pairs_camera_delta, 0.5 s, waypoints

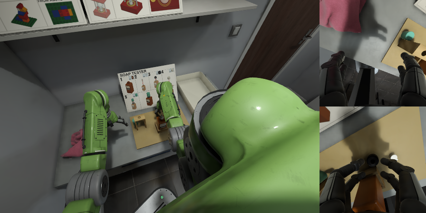R 27 57 939, 0 62 79, 100 8 -6, 36, tips 18 -26 147, 18 26 147, -18 27 146, -18 -26 146. L -256 131 733, 0 62 78, 75 -52 41, 126, tips 18 74 147, 18 -74 147, -18 -74 147, -18 74 147. Base. Camera 1644, 0 -62 -79

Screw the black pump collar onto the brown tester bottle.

R: position x=+1 y=+22 z=+30 grip=-8 thumb thumb_x=+0 thumb_y=+5 thumb_z=+0 index index_x=+0 index_y=-6 index_z=+0 middle middle_x=+0 middle_y=-5 middle_z=+0 ring ring_x=+0 ring_y=+5 ring_z=+0 | L: position x=+0 y=+0 z=+0 | base forward=+0 left=+0 turn_left=+0.0
